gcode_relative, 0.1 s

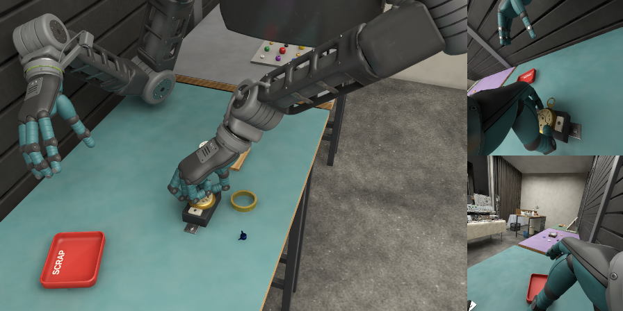R 467 -273 166, 19 50 -84, 95 10 28, 96, tips 15 -12 123, 21 106 124, 4 106 125, -13 107 122. L 367 -87 31, 0 0 -100, -65 76 0, 22, tips 17 -21 106, 17 -71 107, 7 -43 71, -10 -41 63. Base. Camera 956 187 660, -73 -26 -63, -33 94 0

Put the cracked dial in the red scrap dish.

T2 G91 G1 X0.1 Y-0.1 Z1.0 A0.0 B0.0 C0.0 S6.7
T2 M100 (index) 0.1 1.9 0.0
